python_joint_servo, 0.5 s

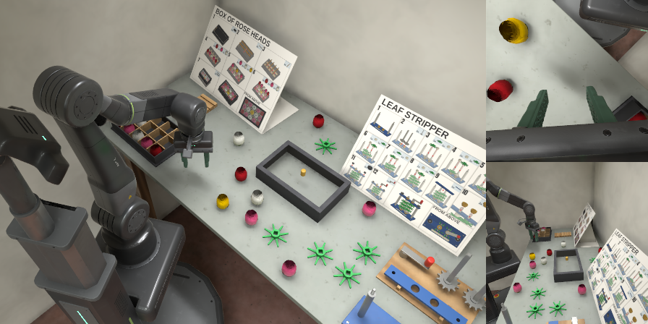R joints 18 5 117 1 58 -33, 295 -140 103, 1 1 -100, -26 97 1, 54. Torso joints 346. Base. Camera -513 -497 1151, 62 16 -77, 25 -97 0
arm.servo_j([0.306, 0.082, 2.040, 0.013, 1.015, -0.575])
arm.gripper.move(0.054)
torso.move(0.346)
base.move(0.000, 0.000, 0.000)

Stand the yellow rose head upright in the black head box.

arm.servo_j([0.729, 0.144, 2.015, -0.001, 0.979, -0.991])
